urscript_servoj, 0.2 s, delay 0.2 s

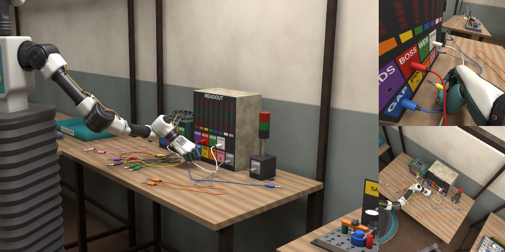R joints 1 43 64 -3 -61 130, 354 -708 875, 43 -23 -87, -47 -88 0, 1, tips 18 35 106, 18 57 108, 6 45 63, -10 43 56, -22 42 51. Torso joints 457. Base. Camera -1393 -1388 1435, 91 37 -21, 38 -93 0
servoj([0.0239, 0.7528, 1.1105, -0.0549, -1.0671, 2.2687])
rq_move(252)
set_thumb([0.018, 0.035, 0.106])
set_index([0.018, 0.057, 0.108])
set_middle([0.006, 0.045, 0.063])
set_ring([-0.010, 0.043, 0.056])
set_little([-0.022, 0.042, 0.051])
set_torso([0.457])
set_base([0.000, 0.000, 0.0000])

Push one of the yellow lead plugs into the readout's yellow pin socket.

servoj([0.0858, 0.7260, 1.0413, -0.0902, -1.0427, 2.2464])
rq_move(255)
set_thumb([0.018, 0.042, 0.102])
set_index([0.020, 0.049, 0.104])
set_middle([0.006, 0.046, 0.062])
set_ring([-0.010, 0.043, 0.055])
